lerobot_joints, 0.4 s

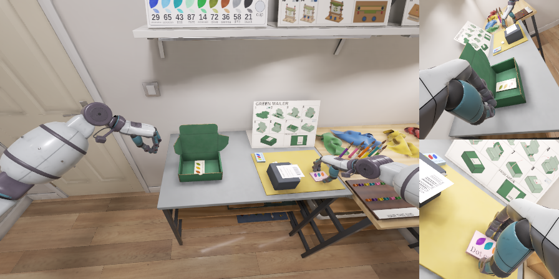R joints 16 79 -29 91 74 -26 6, 580 -641 832, 2 0 -100, 100 7 2, 47, tips 21 23 153, 30 90 154, 6 91 154. L joints 55 52 -39 103 89 -70 -37, 651 219 1020, 3 -8 -100, -32 94 -9, 0, tips 21 -50 153, 30 -65 155, 6 -63 154. Torso joints 540. Base. Camera 148 -6 1524, 74 -6 -67, -8 -100 0
{"right_j1.pos": 16.0, "right_j2.pos": 79.3, "right_j3.pos": -28.8, "right_j4.pos": 90.7, "right_j5.pos": 73.5, "right_j6.pos": -26.3, "right_j7.pos": 5.7, "right_grip.pos": 40, "right_thumb_x.pos": 21.2, "right_thumb_y.pos": 23.5, "right_thumb_z.pos": 153.0, "right_index_x.pos": 29.7, "right_index_y.pos": 90.5, "right_index_z.pos": 154.4, "right_middle_x.pos": 5.7, "right_middle_y.pos": 91.4, "right_middle_z.pos": 154.1, "left_j1.pos": 54.6, "left_j2.pos": 51.8, "left_j3.pos": -38.6, "left_j4.pos": 103.2, "left_j5.pos": 89.2, "left_j6.pos": -70.3, "left_j7.pos": -37.4, "left_grip.pos": 0, "left_thumb_x.pos": 20.5, "left_thumb_y.pos": -50.1, "left_thumb_z.pos": 152.6, "left_index_x.pos": 30.1, "left_index_y.pos": -64.6, "left_index_z.pos": 154.5, "left_middle_x.pos": 5.6, "left_middle_y.pos": -63.3, "left_middle_z.pos": 154.1, "t1.pos": 539.8, "forward.pos": 0.0, "left.pos": 0.0, "turn_left.pos": 0.0}

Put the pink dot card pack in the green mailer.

{"right_j1.pos": 16.0, "right_j2.pos": 79.3, "right_j3.pos": -28.8, "right_j4.pos": 90.7, "right_j5.pos": 73.6, "right_j6.pos": -26.4, "right_j7.pos": 5.6, "right_grip.pos": 33, "right_thumb_x.pos": 21.7, "right_thumb_y.pos": 28.5, "right_thumb_z.pos": 153.0, "right_index_x.pos": 29.8, "right_index_y.pos": 87.3, "right_index_z.pos": 154.4, "right_middle_x.pos": 5.6, "right_middle_y.pos": 89.7, "right_middle_z.pos": 154.1, "left_j1.pos": 54.7, "left_j2.pos": 51.8, "left_j3.pos": -38.6, "left_j4.pos": 103.2, "left_j5.pos": 89.2, "left_j6.pos": -70.3, "left_j7.pos": -37.3, "left_grip.pos": 0, "left_thumb_x.pos": 21.5, "left_thumb_y.pos": -52.8, "left_thumb_z.pos": 152.5, "left_index_x.pos": 30.0, "left_index_y.pos": -62.4, "left_index_z.pos": 153.7, "left_middle_x.pos": 5.6, "left_middle_y.pos": -63.2, "left_middle_z.pos": 154.0, "t1.pos": 539.8, "forward.pos": 0.0, "left.pos": 0.0, "turn_left.pos": 0.0}
